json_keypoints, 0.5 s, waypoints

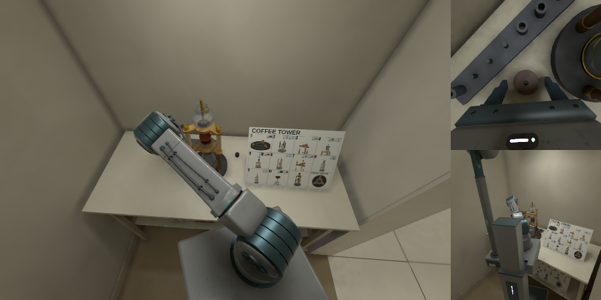R 677 139 37, 13 -24 -96, -87 -49 0, 78. Base. Head -19 52. Camera -5 125 861, 58 -21 -79, -33 -94 0
{"arm": {"points": [661.4, 168.1, 152.5, 719.9, 163.5, 36.8, 634.0, 115.4, 37.2]}, "base": [0.0, 0.0, 0.000], "head": [-0.338, 0.903]}

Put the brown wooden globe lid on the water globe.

{"arm": {"points": [660.6, 168.5, 139.2, 720.0, 163.5, 24.0, 634.1, 115.4, 23.9]}}
